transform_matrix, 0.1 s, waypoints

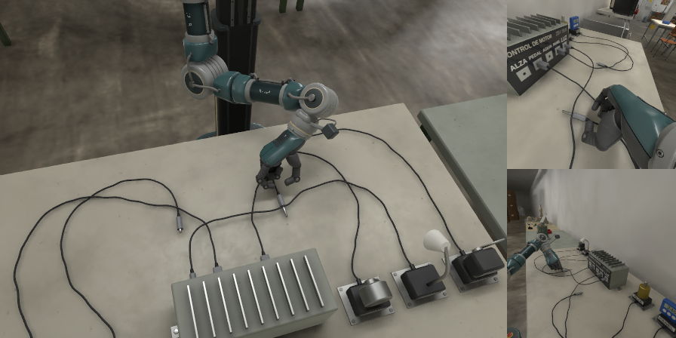R 510 -99 31, 46 -4 -89, -10 -100 -1, 12, tips 17 28 107, 17 66 108, 7 43 74, -10 40 66, -22 39 60. Base. Camera 896 -362 807, -49 24 -84, 35 93 6
matrix: 0.885 -0.095 0.456 0.510 -0.088 -0.995 -0.037 -0.099 0.457 -0.007 -0.889 0.031; gripper: 0.012; thumb: 0.017 0.028 0.107; index: 0.017 0.066 0.108; middle: 0.007 0.043 0.074; ring: -0.010 0.040 0.066; little: -0.022 0.039 0.060
base: 0.000 0.000 0.000

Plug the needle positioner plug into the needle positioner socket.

matrix: 0.885 -0.095 0.457 0.510 -0.088 -0.995 -0.037 -0.099 0.458 -0.007 -0.889 0.027; gripper: 0.011; ring: -0.010 0.041 0.067; little: -0.021 0.039 0.060
